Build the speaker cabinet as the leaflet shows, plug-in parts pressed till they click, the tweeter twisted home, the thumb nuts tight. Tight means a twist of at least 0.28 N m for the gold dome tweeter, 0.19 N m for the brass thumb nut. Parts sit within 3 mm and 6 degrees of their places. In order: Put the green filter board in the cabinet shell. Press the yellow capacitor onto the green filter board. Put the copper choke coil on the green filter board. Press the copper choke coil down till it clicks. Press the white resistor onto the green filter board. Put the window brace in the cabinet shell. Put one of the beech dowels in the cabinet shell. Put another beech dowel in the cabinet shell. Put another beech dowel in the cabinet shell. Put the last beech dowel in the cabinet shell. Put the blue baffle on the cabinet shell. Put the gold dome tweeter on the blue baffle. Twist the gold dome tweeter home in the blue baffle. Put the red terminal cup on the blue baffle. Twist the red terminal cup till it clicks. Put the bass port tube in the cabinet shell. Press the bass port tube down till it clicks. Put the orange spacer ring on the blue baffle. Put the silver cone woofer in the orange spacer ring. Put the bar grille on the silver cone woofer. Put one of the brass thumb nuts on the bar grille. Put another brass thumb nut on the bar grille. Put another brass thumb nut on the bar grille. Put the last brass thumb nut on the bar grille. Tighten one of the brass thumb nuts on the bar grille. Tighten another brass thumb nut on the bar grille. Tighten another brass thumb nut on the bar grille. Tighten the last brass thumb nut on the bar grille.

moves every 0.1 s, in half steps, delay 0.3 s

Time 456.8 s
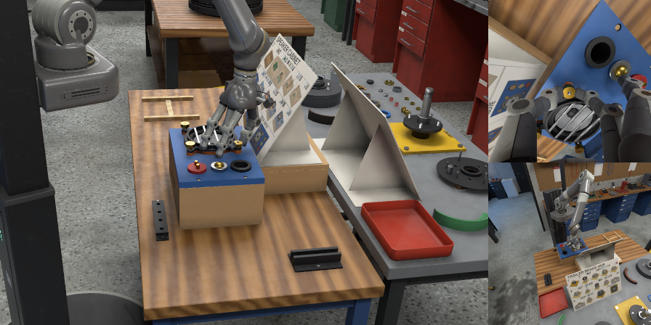C528 R506678619493600494428491432017t500478675i530595676m500518678r470597676e453537660

Rt500519492m500471486
R499496498t500501500m500499500
Rt500498500m500501500
R498496499t500498500m500502500
R498484501t500497499m500503499
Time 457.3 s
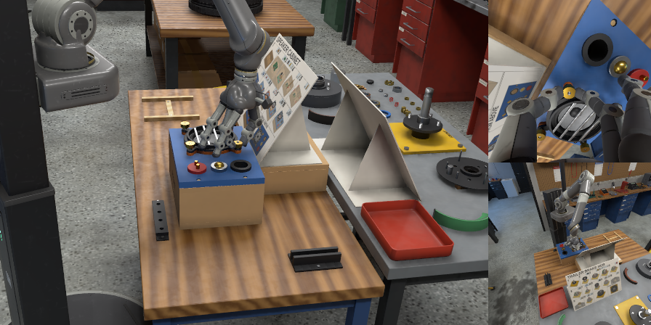C528 R506678619493600495424491436017t500478675i530595676m500518678r470597676e453538661

R500470500t500496500i500508496m500506500r500508496
R500466500t500496500i500516492r500516491
R500472500t500499500i500522487r500516490
R500484500i500519488r500512491
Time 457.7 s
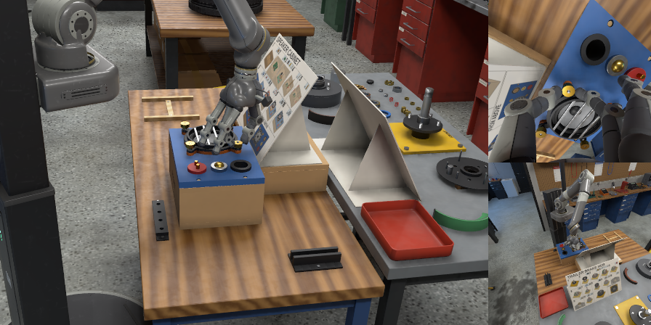C528 R506676619493600495423491437023t500474676i530595676m500521678r470597676e452537660

Ri500514490r500506495
Ri500508493r500508494
Rr500508494
R500500500500498500500t500503501i500502498m500495500r500512490
